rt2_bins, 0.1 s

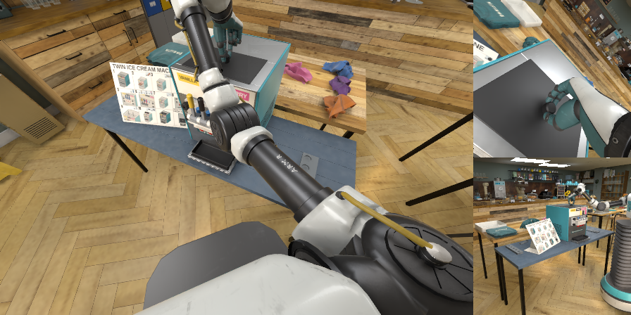R 669 -201 1134, 0 -4 -100, 82 -57 2, 19, tips 15 28 124, 25 62 125, 6 63 125, -10 43 56, -22 42 51. Base. Head -20 52. Camera 98 -28 1387, 52 -21 -83, -34 -94 2

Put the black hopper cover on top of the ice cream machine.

0 128 128 128 128 128 128 241 126 112 135 129 136 132 129 136 132 128 128 128 128 128 128 128 128 128 128 128
